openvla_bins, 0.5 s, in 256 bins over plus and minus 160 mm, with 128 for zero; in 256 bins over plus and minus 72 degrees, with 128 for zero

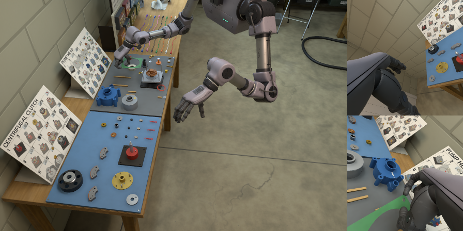R -318 -304 1839, -1 71 70, -84 38 -39, 14, tips 15 25 109, 22 64 109, 5 45 63, -12 43 56, -28 40 51. L 64 3 1172, -11 89 44, 93 -7 37, 96, tips 15 12 123, 26 -105 124, 5 -106 125, -16 -106 122, -40 -102 103. Base. Camera 1213, 0 -71 -70

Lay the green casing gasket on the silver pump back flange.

199 136 123 128 128 128 0 128 128 128 128 128 128 128 128 128 128 128 128 128 128 128 128 128 128 128 128 128 255 128 128 128 128 128 128 128 128 128 128 128 128 128 128 128 128 128 128
